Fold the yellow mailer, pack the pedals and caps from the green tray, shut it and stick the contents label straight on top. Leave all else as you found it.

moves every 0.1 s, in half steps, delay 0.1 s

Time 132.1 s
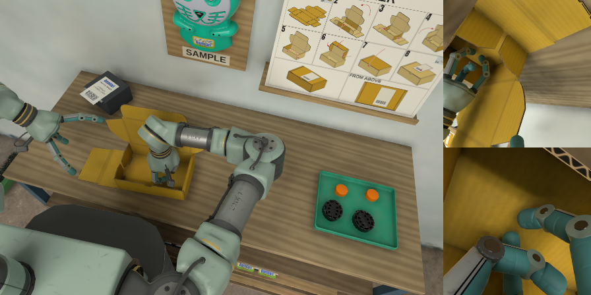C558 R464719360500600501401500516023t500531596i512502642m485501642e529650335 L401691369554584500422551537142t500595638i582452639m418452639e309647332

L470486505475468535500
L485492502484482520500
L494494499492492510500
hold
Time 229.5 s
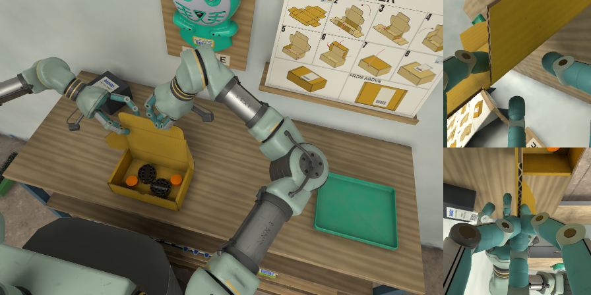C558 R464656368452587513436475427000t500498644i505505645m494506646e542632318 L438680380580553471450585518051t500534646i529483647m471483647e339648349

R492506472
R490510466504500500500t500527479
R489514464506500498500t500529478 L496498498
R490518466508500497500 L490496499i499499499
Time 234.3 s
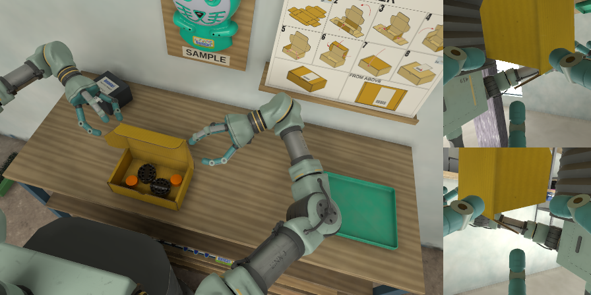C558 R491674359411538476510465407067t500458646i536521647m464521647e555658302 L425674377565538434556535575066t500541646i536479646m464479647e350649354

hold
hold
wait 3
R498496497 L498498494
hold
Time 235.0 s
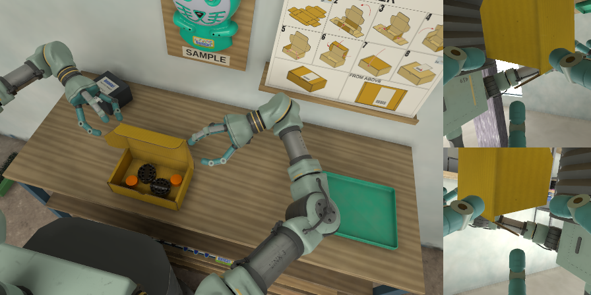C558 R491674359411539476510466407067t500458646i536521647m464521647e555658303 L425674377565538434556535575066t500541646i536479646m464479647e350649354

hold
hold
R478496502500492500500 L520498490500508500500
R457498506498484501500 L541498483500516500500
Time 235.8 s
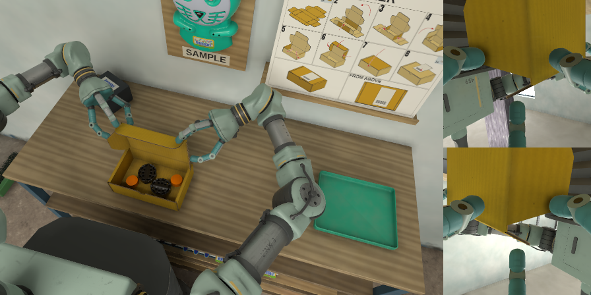C558 R480675361416541464521463409067t500458646i536521647m464521647e545656313 L434675373553542426564538567067t500541646i536479646m464479647e362647358

R458520489496488472500 L532520468513512525500
R464524485500492467500 L522524467518508529500
R470526479510498463500i500498500 L512526466527502528500i499501500
R477522474519502462500 L506524465535498523500
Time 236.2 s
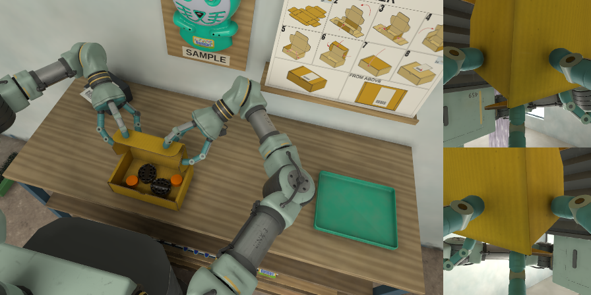C558 R474679359426554459520459411068t500458646i536523647m464521647e542653316 L438679369542554427562541567068t500541646i537478646m463478647e365645359

R481520470527504464500i499497499 L503520463541494517500m502502499
R481518467529506467500i498496499 L500518462544494513500i498502500
R484516470527506471500m501498500 L499516468538494512500
R488514477523506476500 L500512474530494507500i498502501m502503500
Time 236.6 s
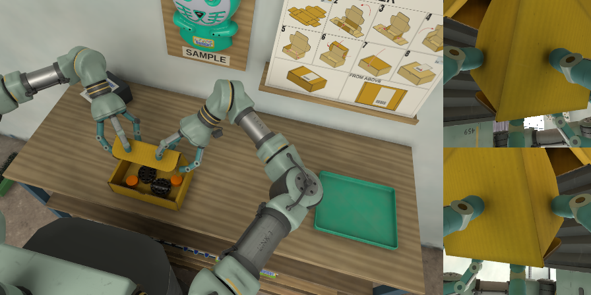C558 R471684354441575472509471405068t500458646i537521646m464522647e546651313 L438684362537576446556529578068t500541646i537479646m464478646e357643357

R493508488 L500508486518496505500
R497504495
Ri497498500 Li497501500m501503500
Rm501497499
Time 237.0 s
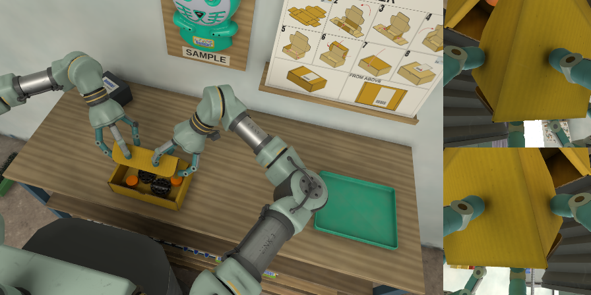C558 R470685352445581477506476403068t500458646i537520646m464522647e547650313 L438685361536581453554524581067t500541646i536479647m464478646e355643357

Rm501497500 Lm501504500
Lm501504501
hold
R498502494505502497500i497498501 L500502493506498498500
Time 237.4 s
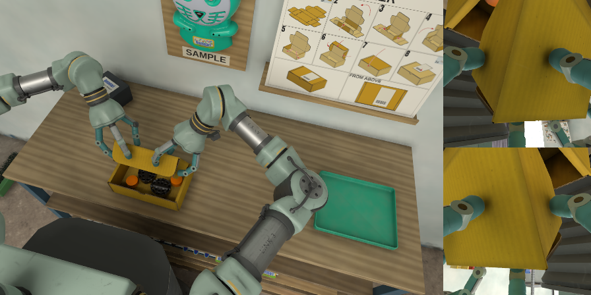C558 R470685352445581477506476403067t500458646i536520646m464521647e547650313 L438685361536581453554524581066t500541646i536479647m464479647e355643357

R495510484517504489500 L499512484522496501500i498501499
R491520475530506481500 L496520474536494501500
R490526469538506478500i497499500 L494526468545492500500i498501499
R491528468541506479500m502498500 L491528468546492497500
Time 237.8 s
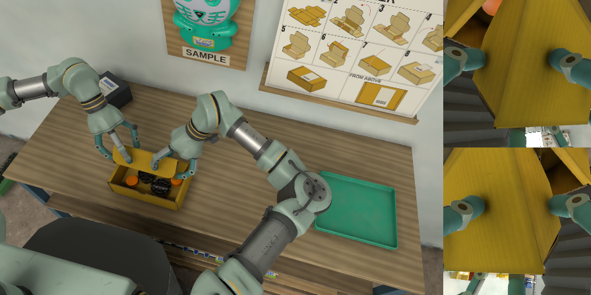C558 R470687350451586488502487401067t500458646i536520647m464520647e549650311 L438687359536586465552512584066t500541646i535480646m464480647e352643356

R495530470542506481500 L489530471546494495500m502503499
R502530473541504483500 L485530476542496492500e457508480
R515530472539504487500i498500499 L475530483541498491500
R522530472539502490500i499501499 L465530486539498490500
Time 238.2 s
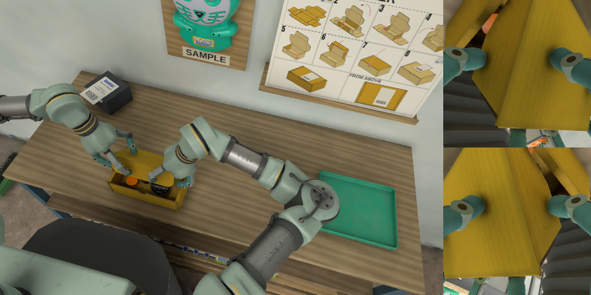C558 R470693345462591515499516401067t500458646i535519647m463520647e554652306 L435694355541591494549484586067t500542647i535480646m463480647e342645351

R523530473540500489500t500501500 L465530489539500490500m504502499
R517532475540500489500t500502501i501501500m503498499 L473532487539500490500i501499500
R508534479540500489500t500501500i500499500m503499499 L481534486541500491500t500497500
R501530483534500490500t500505499i495497499m507497498 L490530485537500491500t500496500m504501500
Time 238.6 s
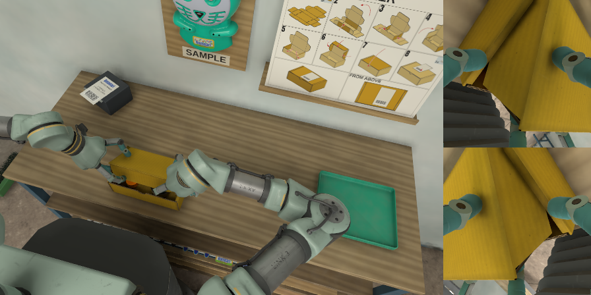C558 R473698342467588535500537407068t500456647i534520646m463520647e558655300 L431698354546588513547463580067t500544647i534480646m464480646e334647347

R498518489522500493500t500507499i493495499m508496499 L496520490i497502500
Rt500508499m506496499 Lt500493499i492505499m508504499
Ri496498499m505495499 Lm506505499
Ri496498499m504495499 L499500498500498500500t500492499i494504499m507505499
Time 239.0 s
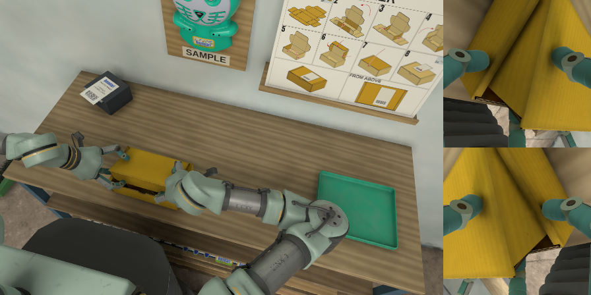C558 R473701341470584546502548412061t500457647i530517646m467520646e558658298 L430701353549584524546451574061t500543647i530483646m467481646e332652344

Ri497498500m502496500
Rt500504499i499499500m500497500 Lt500494499i498501500m503504499
Rt500503499i501500500m499499500 Lt500495499i499500500m501503499
R501498497496498500500t500502500m498500500 L498498497495504503500t500497499i501500500m499502499
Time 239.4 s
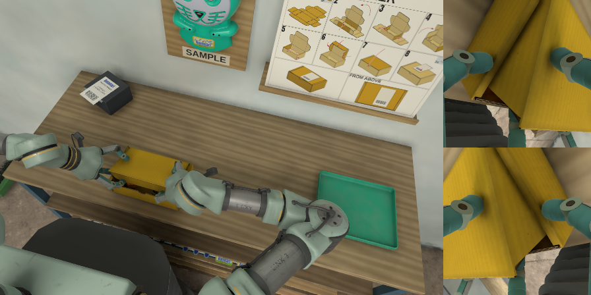C558 R473701341470584545502548412060t500458646i530517646m468518646e558658298 L430701353549583525546451574059t500542647i529483646m468482646e331652344

R501496497483490503500i502500500 L498496497484510508500i501499501m499501500
R502494496470482505500t500502500m499500500 L496494498470518512500i502499501
R502492496462478507500t500502500i501501501 L496492498464522514500t500496500
R502492496459476507500 L496492498462524515500
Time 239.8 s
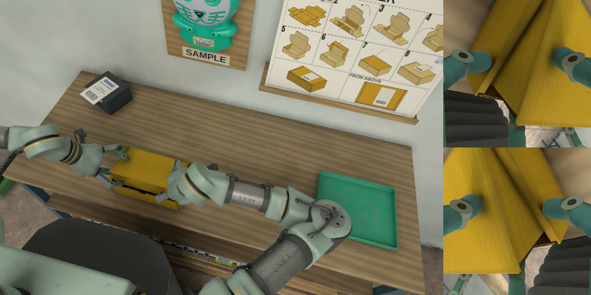C558 R473701340466588534507538408064t500457647i531517646m465520647e559657298 L430701352546588512553462576063t500543646i531482647m466480647e332650345

R501492494459476507500 L498492497462524515500t500497500m501502500
R502494499459478507500 L500496500462522515500
R505504511460484508500 L502504511461516513500i501499500
R507512522472492508500 L506512520472508508500m502501500
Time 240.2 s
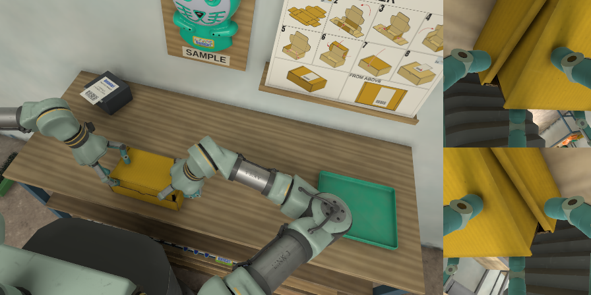C558 R474700340459591504520513403064t500458647i532518647m465521647e558653301 L429700352538591483566486574063t500542647i531482647m465480647e338646349

R508524524498498501500 L508524524498502501500
R505528516520500494500t500501500i503502500m501500500 L506528517518500495500t500499500
R503520508524500492500i504503500m499501500 L503520508523500495500t500501500i504498500m498499499
R500508500516500495500t500499500i504502500 L501510502515500498500m497498500
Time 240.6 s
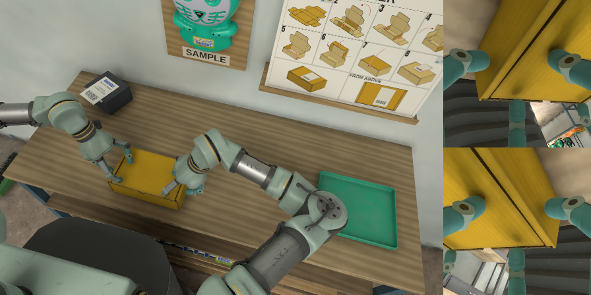C558 R475704343459591507522517404063t500460646i534519647m466520646e557655301 L430704356539591485567484572060t500539646i533481647m467481647e339647349

R500504500 L500504500t500503501
Lt500503501
L501502502500498500500
Rt500498501
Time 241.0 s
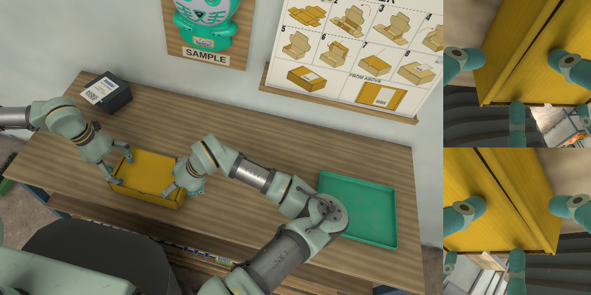C558 R475705344460591509522519404065t500460646i536520647m465520646e557655301 L430705356539591487567481572065t500540646i536480647m464479647e338648349

Lt500503501
Lt500503501
R500498500500500500500t500497501 L500498500500500500500
Lt500504501
hold
L501498497t500502500
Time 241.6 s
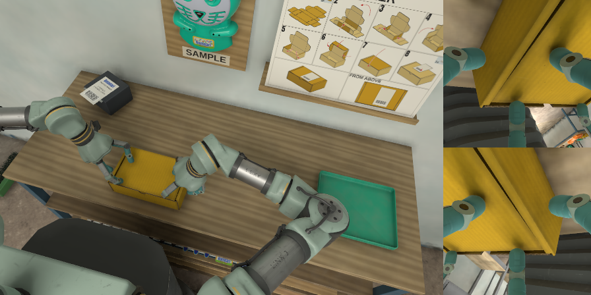C558 R475704344460591510522520405066t500459647i536520647m465520646e558655301 L430705356540591488567480572067t500542647i536480647m464479647e338648349

hold
R500500496 L501500497
R501502497497502499500t500499500 L502500499499500503500t500500499
R501504497 L502502499t500499500
Lt500499500
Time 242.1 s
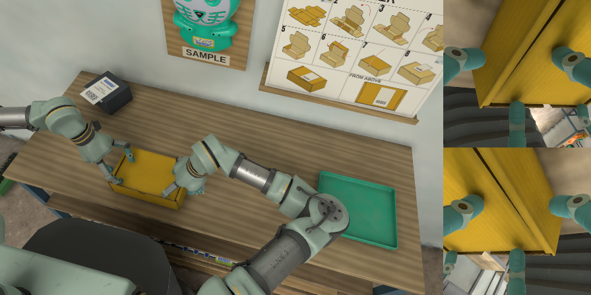C558 R475704344460591510522520404067t500458647i536520647m465520646e558655300 L430705356539591488567481572068t500544647i536480647m464479647e338648349

Lt500498500
hold
Rt500501500 Lt500498500
Lt500498500
R502492499t500508500i496498500m504498500 L501492497t500492500i493504500m507504500
R502470499t500511500 L501470497t500488500i489506500m511506500
R505440492t500505500i496498500m504498500 L494438494t500488500m511506500
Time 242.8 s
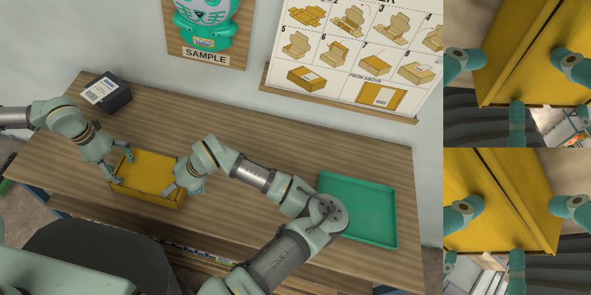C558 R475704344460591509521519404063t500461647i534520647m466520646e558655300 L430704356539591488567481572061t500539647i533481647m467481647e339648349

R514406481t500505500i496498500m504498500 L479404489t500488500i490505500m510506500
R520402471i496498500m504498500 L470402486t500493498i491505497m509506497
R517428478t500501500i499500500m501500500 L474430488t500498500i498501500m503502500
R506466487t500507498i492495498m508495498 L489466493t500495498i494504497m507504497
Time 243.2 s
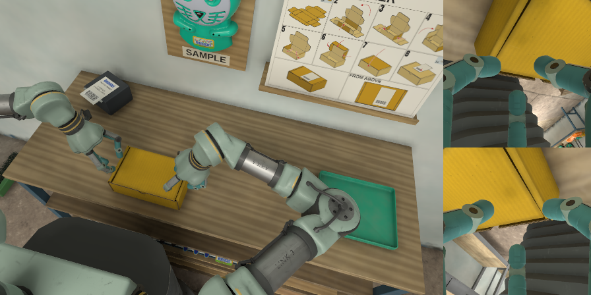C558 R478690341460591509521519404051t500468647i530517647m471517646e560647300 L427690355539591488567481572033t500526646i521488645m479488646e336640348

Rt500501500i498499500m502499500 L497490499t500485495i483510492m518510491
Rt500505499i494496499m506496499 Lt500499500i499501500m501501500
Rt500497501i501501501m498501501 Lt500494498i491505497m508505497
Lt500507503i510494505m489494505
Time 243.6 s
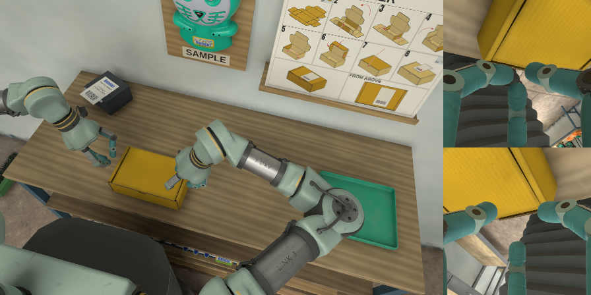C558 R478688341460591509521519404042t500471646i525515646m475515646e561645299 L426688355539591487567482572015t500519644i513493643m488493643e335638348

hold
Lt500506503 B500502499
B501511497
Ri501500500 B502524493
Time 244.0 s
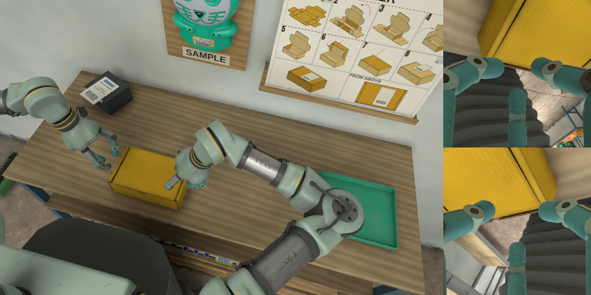C558 R478688340460591509521519404047t500468647i527516647m473516646e560645299 L426688355538591487567482572030t500524646i520488646m480489646e334638348

B503538489
B504549485
B505558483
B506564481
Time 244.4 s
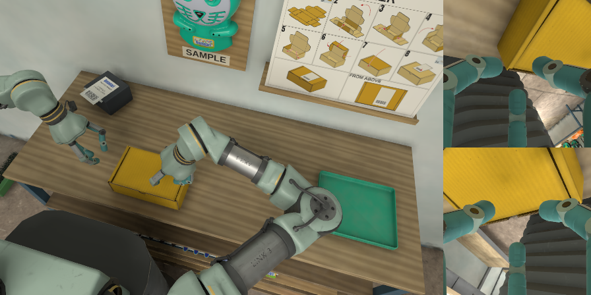C558 R463688345461591511517519403047t500468647i527516647m473516646e544645301 L412688361538591486570482569032t500525647i521488646m479488646e320638358

B506566481
B506565481
B506560482
B505553484
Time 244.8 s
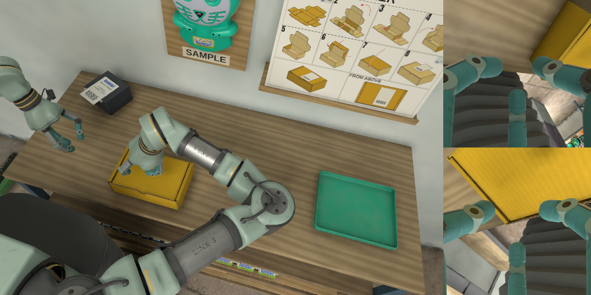C558 R444688352461591513512518402047t500468647i527516647m473516646e523645303 L393688371537591484573482565032t500525647i521488646m479488646e302638372

B504543487
B503531491
B502517495
hold
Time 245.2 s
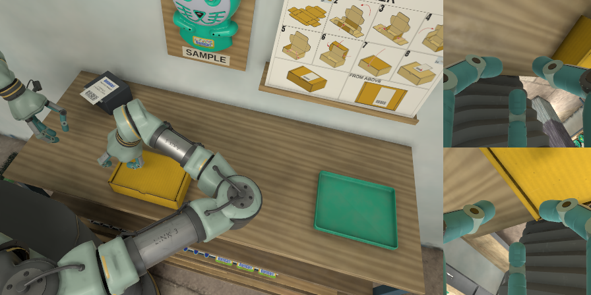C558 R433688356462592513510518402047t500468647i527516647m473516646e512645304 L384688377537591483575481563032t500525647i521488646m479488646e293638381

hold
hold
hold
hold
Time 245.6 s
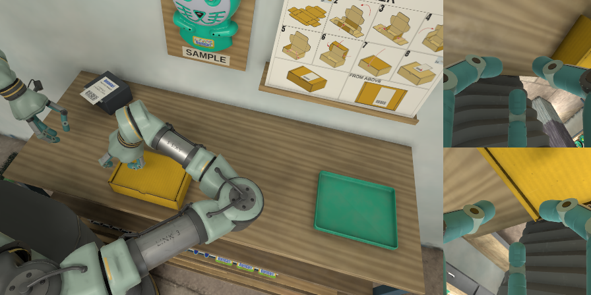C558 R435688355461591514509519402047t500468647i527516647m473516646e511645305 L385688376536592483575482563032t500525647i521488646m479488646e293638380

hold
hold
hold
L500496500499496503500
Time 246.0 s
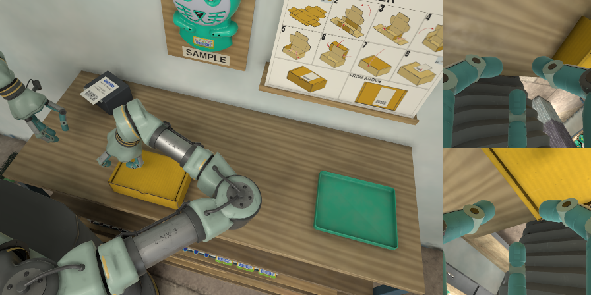C558 R434688356462591514510519402047t500468647i527516647m473516646e511645305 L384688376537591483575482563032t500525647i521488646m479488646e293638380

L497496518490478511500
L494494539479456523500
L493492556470438531500
L493492561469432534500
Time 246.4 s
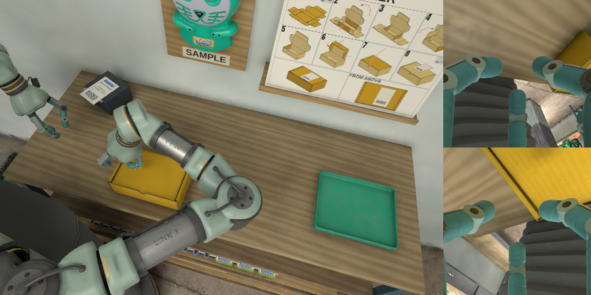C558 R434688356462591514509519402047t500468647i527516647m473516646e511645305 L383687382531593481561496579032t500525647i521488646m479488646e296637382

L493492561469432534500
L492492559469434534500
L491492560469434534500
L490494559470432535500
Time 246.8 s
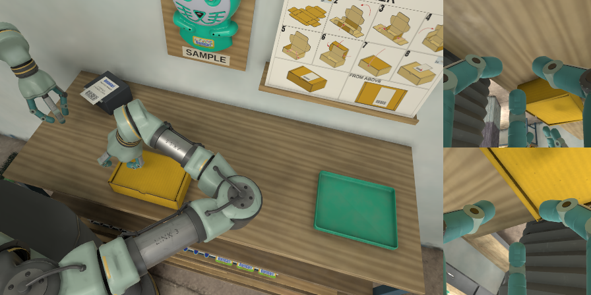C558 R434688356462591514509519402047t500468647i527516647m473516646e511645305 L382686392522594474528519594032t500525647i521488646m479488646e301635384

L491492560470432535500
L489494561469432534500
L489496566469432522500
L486502568469432508500
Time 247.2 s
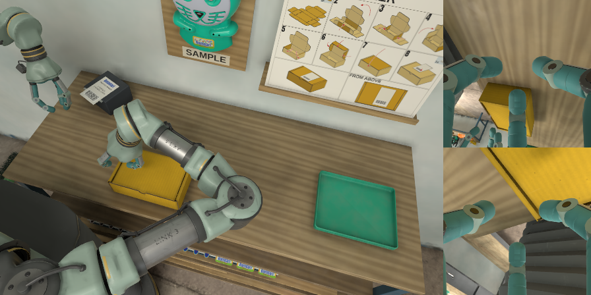C558 R434688356462591514509519402047t500468647i527516647m473516646e511645305 L380686402516592463483539590032t500525647i521488646m479488646e310632386

L484506572471430492500
L480512577474428481500
L479514579475428476500
L481516578477428474500
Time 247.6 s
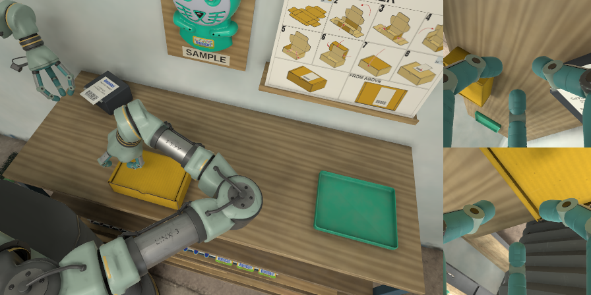C558 R434688356462591514509519402047t500468647i527516647m473516646e511645305 L378687416537583458450555567032t500525647i521488646m479488646e311636386

L481514576477426474500
L482514573477428474500
L485510562482438478500
L488508548487452482500
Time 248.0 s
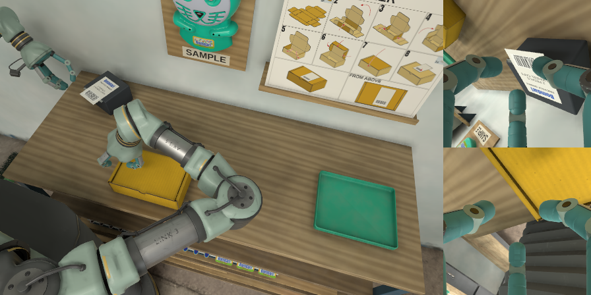C558 R434688356462591514509519402047t500468647i527516647m473516646e511645305 L376690430565570469438572532032t500525647i521488646m479488646e306646385

L494502525494472490500
hold
hold
L502496496500500500500
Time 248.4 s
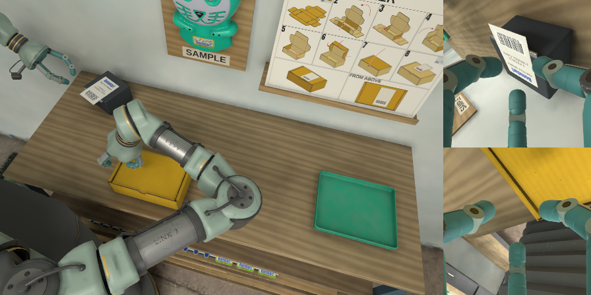C558 R434688356462591514509519402047t500468647i527516647m473516646e511645305 L375690435573564478438576518032t500525647i521488646m479488646e303650383

hold
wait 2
L500498496
L494506490496498486500
L481520481489494460500
